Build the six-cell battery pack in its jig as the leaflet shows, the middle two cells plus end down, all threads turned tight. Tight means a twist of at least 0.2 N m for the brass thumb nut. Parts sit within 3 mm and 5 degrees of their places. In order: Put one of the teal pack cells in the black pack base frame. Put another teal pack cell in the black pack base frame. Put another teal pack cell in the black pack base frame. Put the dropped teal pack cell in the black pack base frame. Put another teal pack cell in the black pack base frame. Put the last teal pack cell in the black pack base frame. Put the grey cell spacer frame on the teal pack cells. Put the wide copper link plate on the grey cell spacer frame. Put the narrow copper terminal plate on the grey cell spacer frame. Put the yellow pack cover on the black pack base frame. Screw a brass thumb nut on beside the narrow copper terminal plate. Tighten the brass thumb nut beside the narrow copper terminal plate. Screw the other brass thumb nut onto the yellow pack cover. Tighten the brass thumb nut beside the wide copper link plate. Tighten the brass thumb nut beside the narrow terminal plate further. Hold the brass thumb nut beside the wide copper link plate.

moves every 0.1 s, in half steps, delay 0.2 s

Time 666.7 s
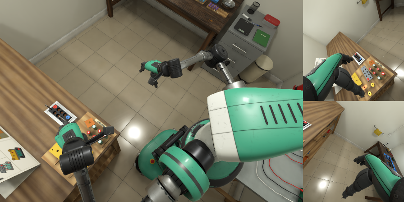C565 R525672358501600500435501576096t515488623i521606624m504606625r487607622l472604602e609649384 L459656279500600501565500424096t515512623i521394624m504394625r487393622l472396602e493663199

hold
B501499502
B502497506
B504494512
B506491518
R502500502 B509487525
B511484531
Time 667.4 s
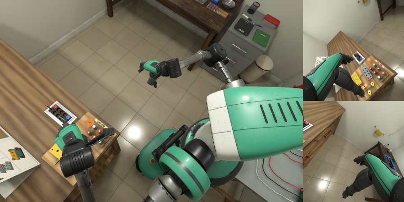C565 R523672358501600500433501574096t515488623i521606624m504606625r487607622l472604602e607649385 L459656277500600501567501426096t515512623i521394624m504394625r487393622l472396602e494663198

B513481537
B515479543
B517476549
B519474554
B521471559
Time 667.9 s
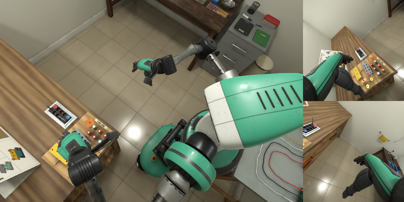C565 R515672358501600500424501565096t515488623i521606624m504606625r487607622l472604602e596649396 L462656270500600501576501435096t515512623i521394624m504394625r487393622l472396602e506663197

B523469563
B524467568
B526465572
B527463575
B529462578
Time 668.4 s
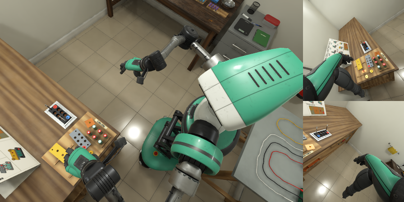C565 R501672357501600500411501546096t515488623i521606624m504606625r487607622l472604602e573649411 L469656259500600501589501454096t515512623i521394624m504394625r487393622l472396602e528663197

B530461582
B531459584
B531458586
B532458587
B533458588
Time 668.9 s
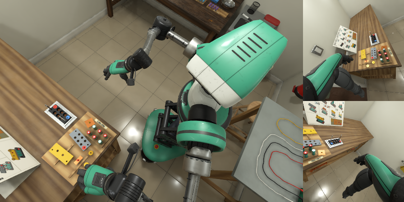C565 R483672349501600500401501515096t515488623i521606624m504606625r487607622l472604602e530649423 L484656246500600501599501484096t515512623i521394624m504394625r487393622l472396602e562663208

B533457589
B533457589
B533458589
B532458588
B532458587
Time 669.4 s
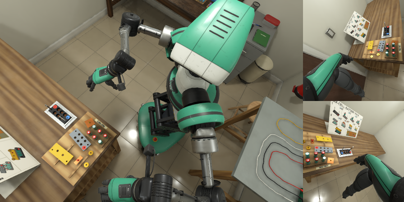C565 R467672336501600500401501483096t515488623i521606624m504606625r487607622l472604602e488649421 L501656239499600500599501517096t515512623i521394624m504394625r487393622l472396602e588663227

B531459585
B530460582
B529461580
B528463577
B527465573
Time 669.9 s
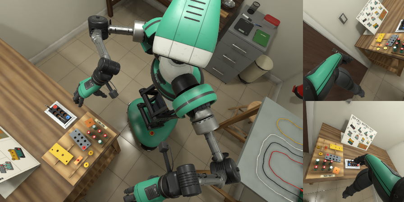C565 R459672321500600501410501457096t515488623i521606624m504606625r487607622l472604602e459649411 L518656237499600500590501543096t515512623i521394624m504394625r487393622l472396602e603663247

B525466569
B524468566
B522470561
B520472556
B517475551
